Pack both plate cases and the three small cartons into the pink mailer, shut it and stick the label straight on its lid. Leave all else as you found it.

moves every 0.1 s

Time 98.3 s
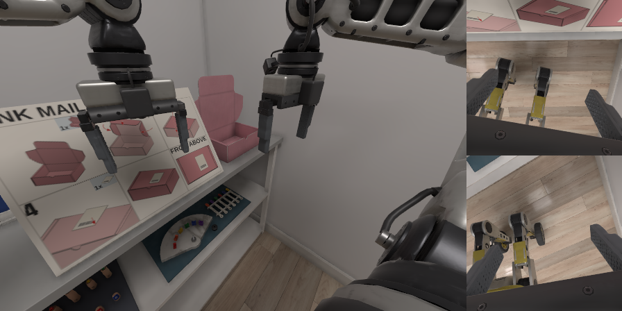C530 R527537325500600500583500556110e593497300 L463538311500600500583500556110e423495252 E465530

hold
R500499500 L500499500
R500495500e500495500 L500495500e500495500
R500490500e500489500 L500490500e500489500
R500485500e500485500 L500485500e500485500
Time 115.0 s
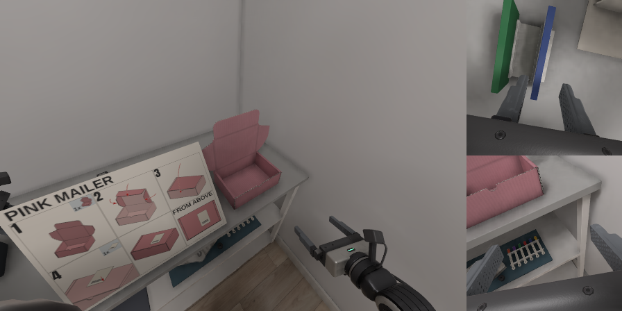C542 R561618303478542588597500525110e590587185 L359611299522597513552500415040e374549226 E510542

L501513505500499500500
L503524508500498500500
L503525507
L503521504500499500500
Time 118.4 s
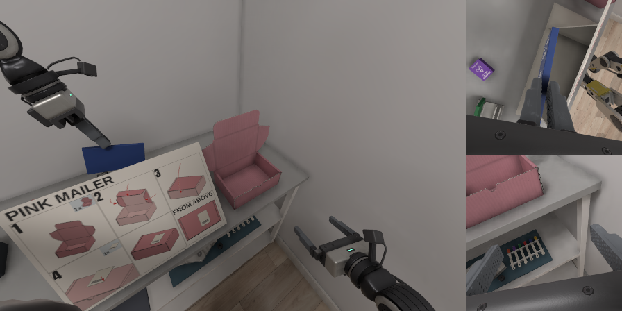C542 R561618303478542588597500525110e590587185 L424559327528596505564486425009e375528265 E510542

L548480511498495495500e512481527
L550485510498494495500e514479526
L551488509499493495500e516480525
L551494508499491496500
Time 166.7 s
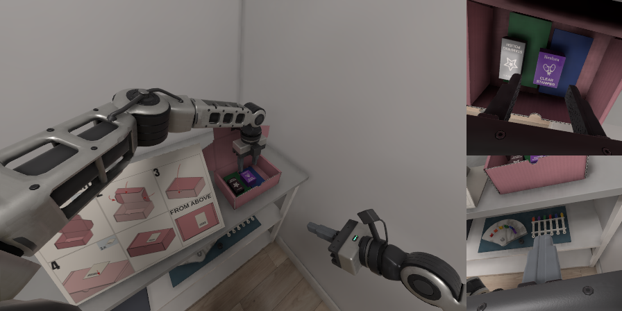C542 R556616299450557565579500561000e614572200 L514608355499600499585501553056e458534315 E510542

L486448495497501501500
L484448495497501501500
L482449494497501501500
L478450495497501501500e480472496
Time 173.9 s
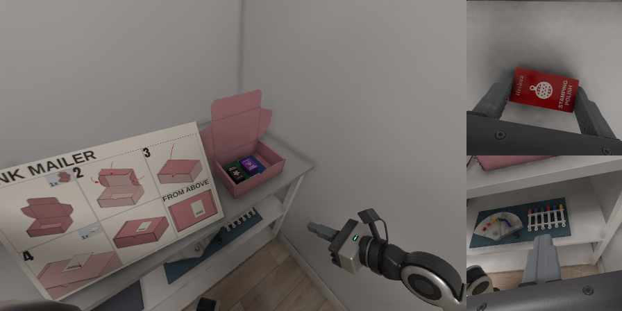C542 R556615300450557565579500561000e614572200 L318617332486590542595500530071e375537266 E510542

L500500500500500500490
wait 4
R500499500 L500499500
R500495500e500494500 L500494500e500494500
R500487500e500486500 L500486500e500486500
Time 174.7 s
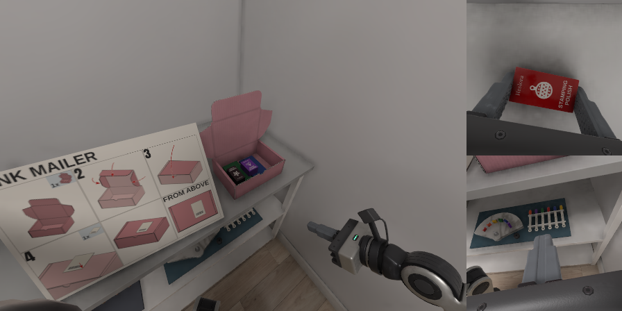C542 R556615300450557565579500561000e614573200 L318617332486590542595500530071e375538266 E510542

R500480500e500480500 L500479500e500480499
R500475500e501478500 L500475500e499477497
R500476500e501478500 L500476499e499478497
R500479499e500479500 L500478500e499479498
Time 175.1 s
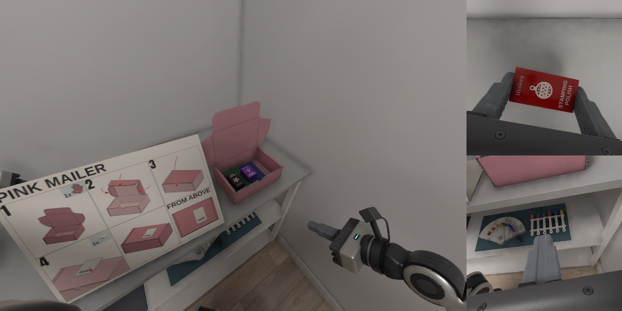C542 R556614300450557565579500561000e614572200 L318615332486590542595500531071e375538265 E510542

R500480500e500480500 L500481500e500480500
R500485500e499482500 L501485501e501482503
R500493500e498489500 L500493500e502489504
L500499500
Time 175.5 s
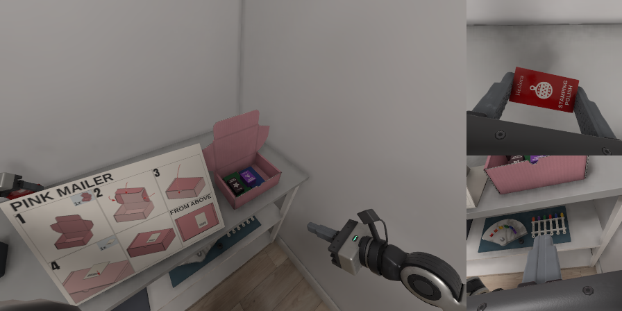C542 R556616299450557565579500561000e614572200 L318617332486590542595500531071e375538266 E510542

hold
hold
hold
L520488502502506497500
L540476506503512494500
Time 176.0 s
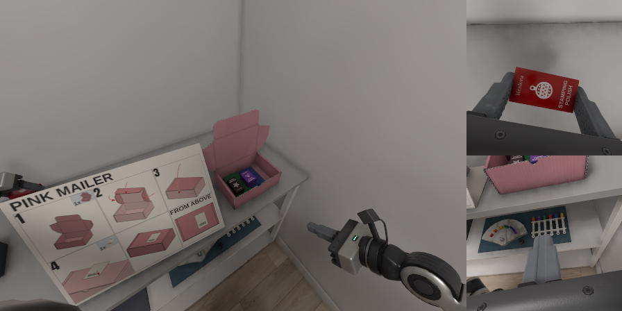C542 R556615299450557565579500561000e614572199 L322615332489590543596498527071e374536262 E510542

L548469507504515493500
L549469507505516493500
L549469507505516493500
L550469507505516493500
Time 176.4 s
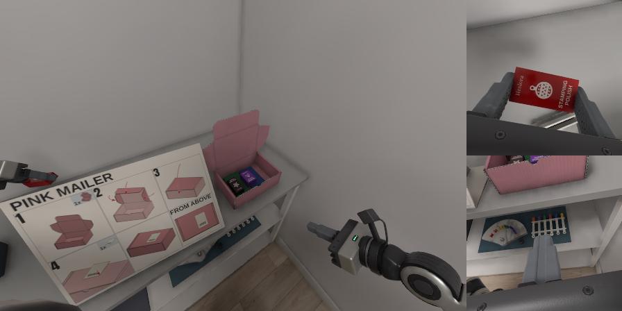C542 R556615299450557565579500561000e614572200 L343602335509586550599488504071e371534247 E510542

L550470507505517494500
L550471506505517495500
L550471506505516495500
L551471506505516496500
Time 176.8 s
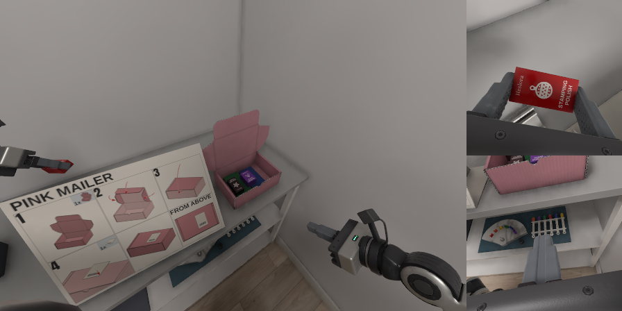C542 R556615300450557565579500561000e614572200 L365589338528581551596481478071e371534242 E510542

L550472506504516497500
L550473506504515498500
L550474506505515498500
L550475505505514499500
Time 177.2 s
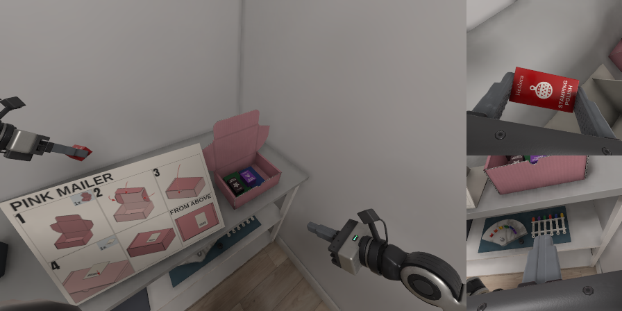C542 R556615299450557565579500561000e614572199 L384578340540577549589480458071e371534242 E510542

L550475504504513499500
L550476504504513500500
L550478505503512500500
L550479505502510501500
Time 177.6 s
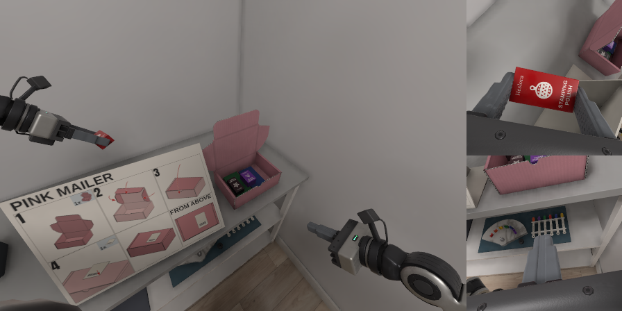C542 R556615300450557565579500561000e614572200 L409566342551574544577484438071e371533247 E510542

L551479505502509501500
L551480504502508501500
L551482504500507501500
L551484505499505501500
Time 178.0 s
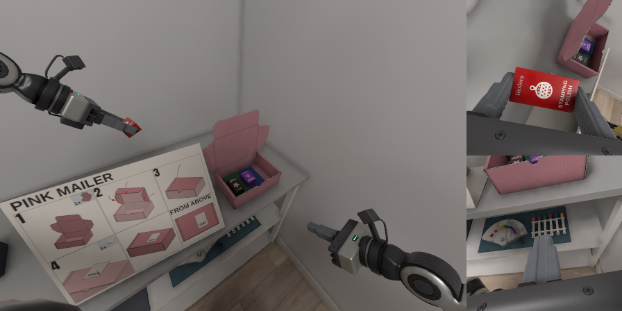C542 R556615300450557565579500561000e614572200 L432558344554574539569486429071e373531258 E510542

L552486505499504501500
L552488504498502501500e514491536
L552490504497500501500e517489538
L552492505496499501500e521486539
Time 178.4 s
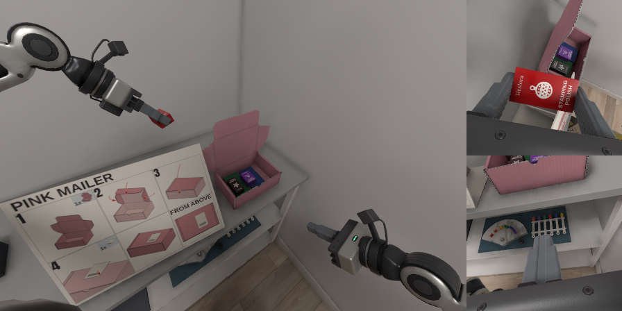C542 R556615299450557565579500561000e614572200 L455552346554577534567485427071e379528275 E510542

L553497505495498501500e525488540
L553499506495497501500e530488540
L552504506494496502500
L551508506494496502500
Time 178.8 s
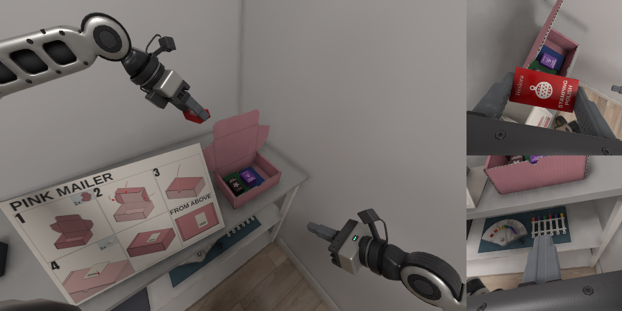C542 R556615300450557565579500561000e614572199 L479552348550581530571481432071e393522293 E510542

L550514507494496501500
L548520507495496502500
L545526508496497503500e541499526
L541531509497499504500e540503522
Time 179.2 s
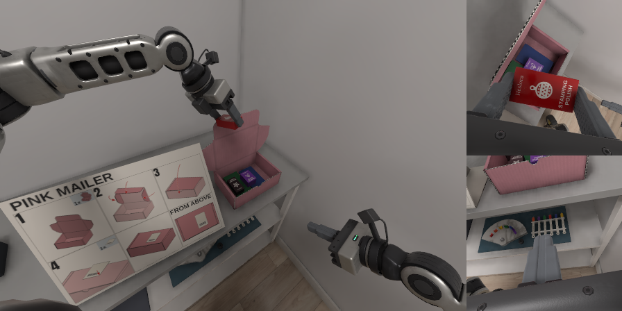C542 R556615299450557565579500561000e614572199 L501561351545585525575479438071e411521306 E510542

L536538509498502505500e539509519
L532542509499505506500e539512516
L527544509500507507500
L524547510501509507500
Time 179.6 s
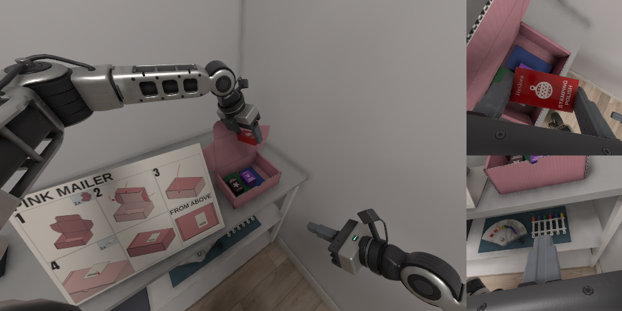C542 R556615300450557565579500561000e614572199 L516578355538590521573484433071e429526314 E510542

L521549510502511508500
L518550510503513509500
L516550510503514510500e538521501
L514548510503513509500e539521499
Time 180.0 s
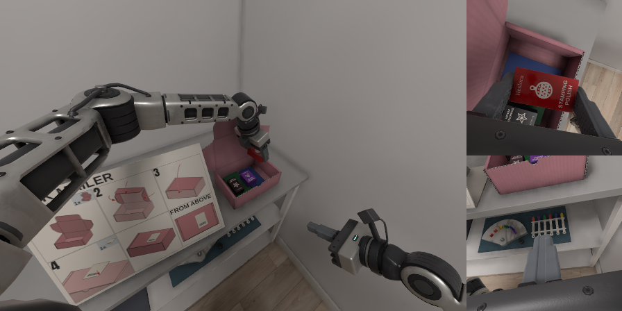C542 R556615299450557565579500561000e614572199 L525601359530594517560495420071e446536316 E510542

L508531507502509506500
L502512503
hold
hold
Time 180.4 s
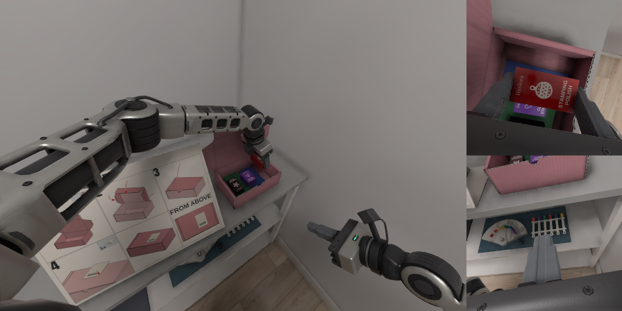C542 R556615300450557565579500561000e614572200 L527608361526595517554500416071e453540315 E510542

L499500500
hold
L500506500
L501521501
L502532502
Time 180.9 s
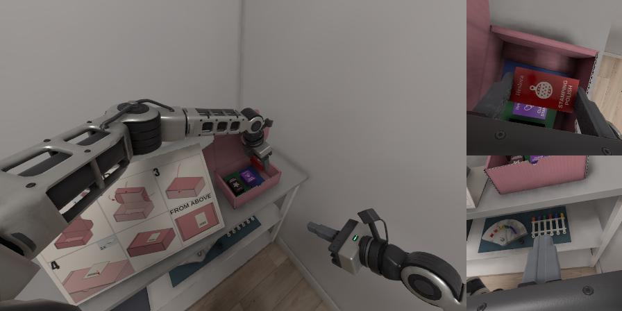C542 R556615300450557565579500561000e614572200 L527613361526595516554500416071e454543315 E510542

L502534502
L502530501
L501525500
L500519500500500501500
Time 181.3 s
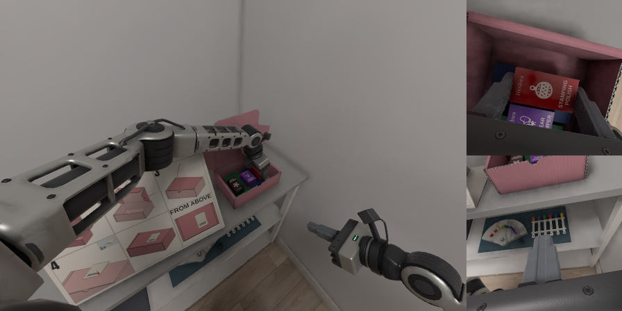C542 R556615299450557565579500561000e614572199 L528626362526595516554500416071e458551312 E510542

L500512501
L501507500500500500513
L500503500
hold
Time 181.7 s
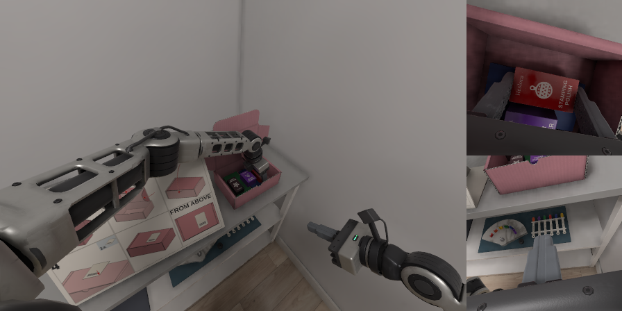C542 R556615299450557565579500561000e614572199 L528630362525595516554500416071e460553311 E510542

hold
hold
hold
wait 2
L500478500e494483506
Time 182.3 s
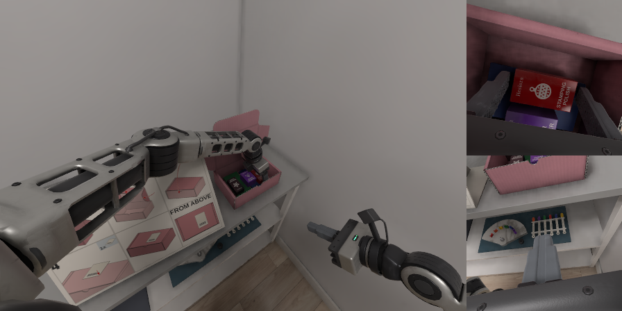C542 R556615300450557565579500561000e614572200 L528630362525595516554500416084e460553311 E510542

L499456498500500501500
L497449492499501503500
L497452484498502505500
L499455477499502506500
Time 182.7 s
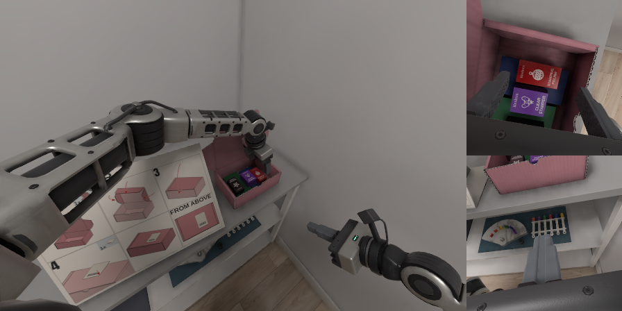C542 R556615299450557565579500561000e614572200 L527612359523596515553501415084e454540315 E510542

L501459470500502506500e494469503
L505465464501501507500e500469500
L507470460502500507500e506473499
L509475457502501507500e508476497
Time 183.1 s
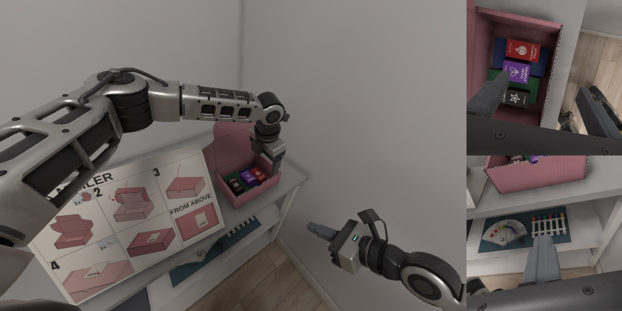C542 R556615300450557565579500561000e614572200 L529594343512598517551509414084e453527315 E510542

L509478455502502506500
L508480453501503506500
L508480454500503506500
L509481454500502506500
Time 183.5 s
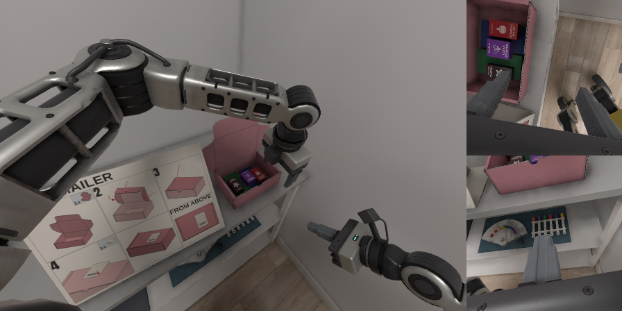C542 R556615300450557565579500561000e614572200 L532584323504598519547515413084e459518313 E510542

L509483457500501506500e524482491
L505490473500500504500e515489494
Le505497498
L500501500
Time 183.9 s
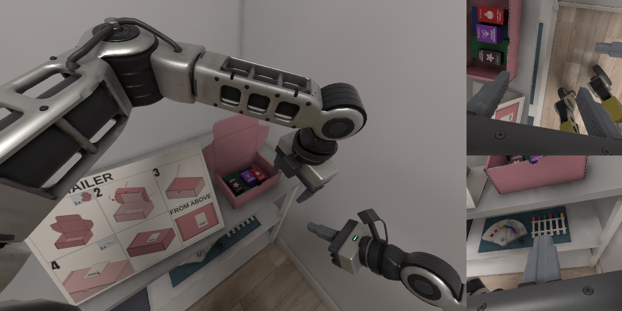C542 R556615300450557565579500561000e614572200 L534580311498598520545518413084e465514311 E510542

hold
hold
hold
Re495505497
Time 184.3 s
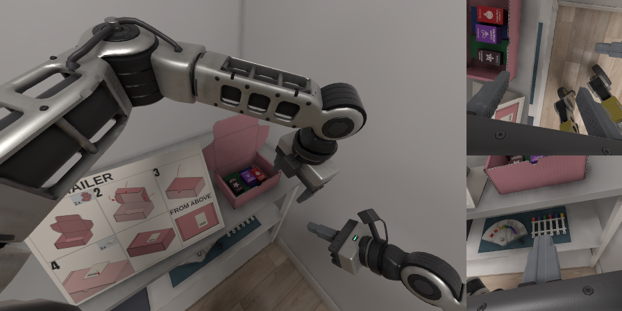C542 R556615300450557565579500561000e614572200 L535580311499598520545518413084e465514311 E510542

Re486515492
Re478522488
Re474524488
Re471525490
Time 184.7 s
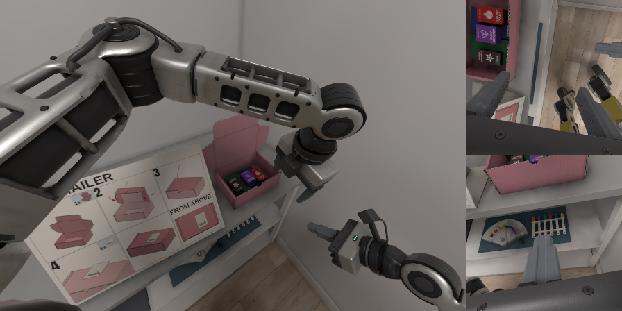C542 R556615299450557565579500561000e606580195 L535580311499598519545518413084e465514311 E510542

Re469525492
Re467524494
Re465522496
Re463521499
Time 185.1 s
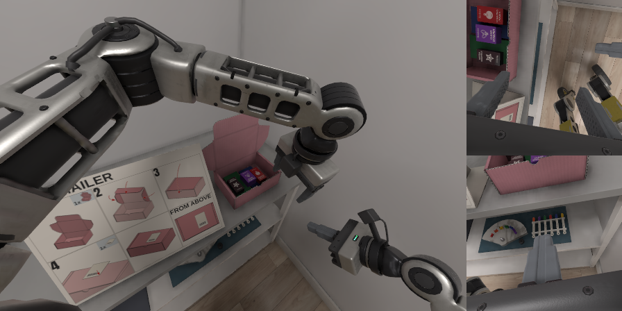C542 R556615299450557565579500561000e591591192 L535580311499598519545518413084e465514311 E510542

Re462520501
Re462519504
Re465515506
hold
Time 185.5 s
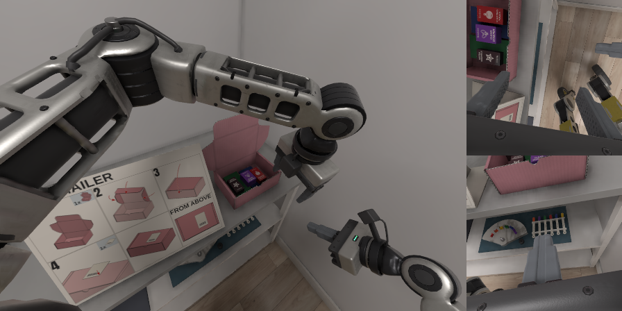C542 R556615299450557565579500561000e575599194 L535580311499598519545518413084e465514311 E510542

hold
hold
hold
B500500499
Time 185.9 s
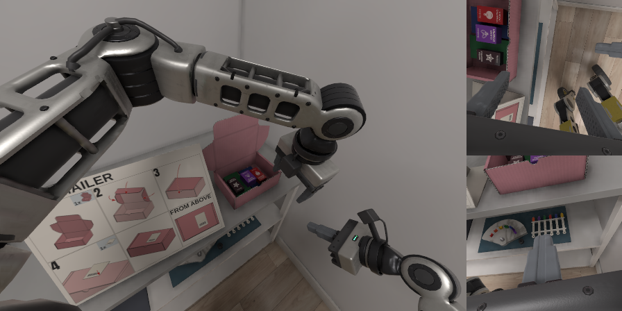C542 R556615299450557565579500561000e574599194 L535580311499598519545518413084e465514311 E510542

B500500494
B500500485
B500500476
R501500500 B500500468
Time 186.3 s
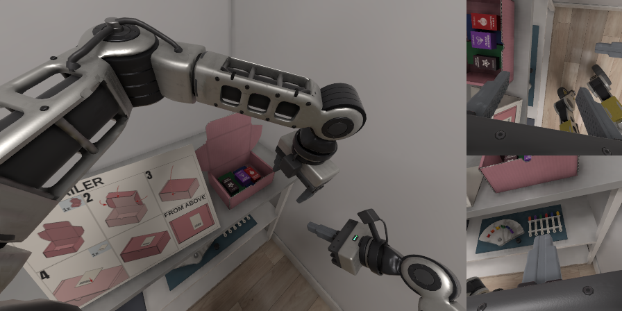C542 R556615299450557565579500561000e574599195 L535580311499598519545518413084e464514310 E510542

L501500500 B500500460
L501500500500501500500 B500500452
B500500444
R500500499 B500500438
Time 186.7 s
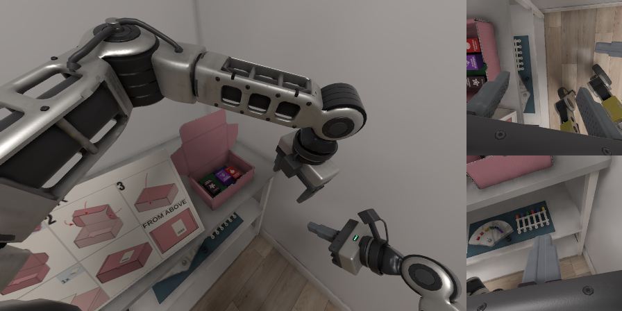C542 R556615299450557565579500561000e574599196 L535580311499598519544518412084e463514310 E510542

B500500433
R501500500 B500500429
B500500425
B500500423
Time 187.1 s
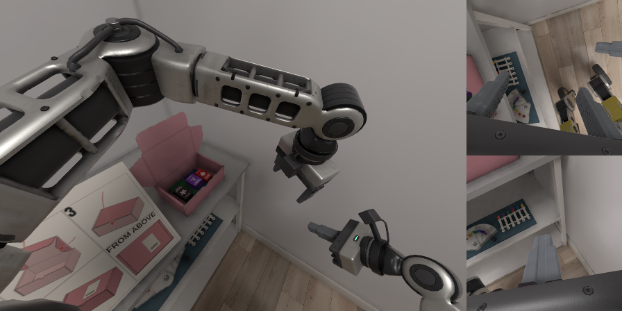C542 R556615299450557565579500561000e574599194 L535580311499598519544518412084e465514311 E510542

L501500499 B500500421
B500500421
B500500421
B500500423
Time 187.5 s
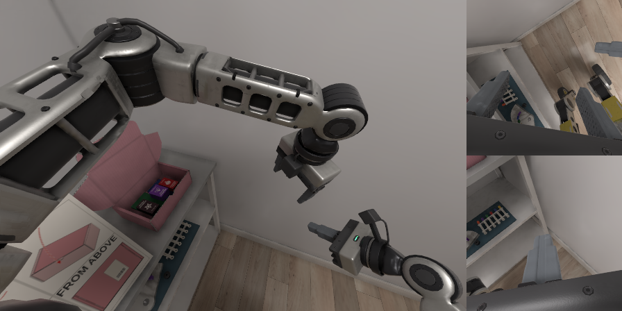C542 R556615299450557565579500561000e575599196 L535580310499598519544518412084e463514310 E510542

B500500425
B500500429
B500500434
B500500439
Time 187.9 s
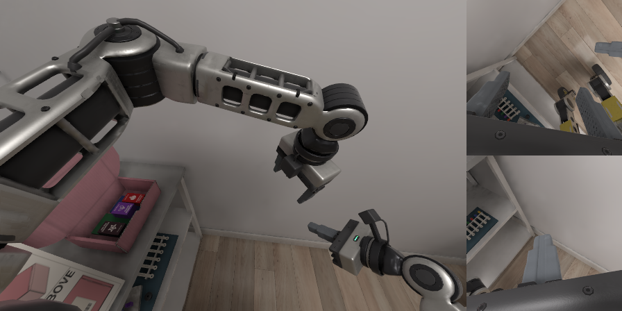C542 R556615299450557565579500561000e574599194 L535580310499598519544518412084e465514311 E510542

L499500500 B500500445
R499500500 B500500452
B500500460
B500500469
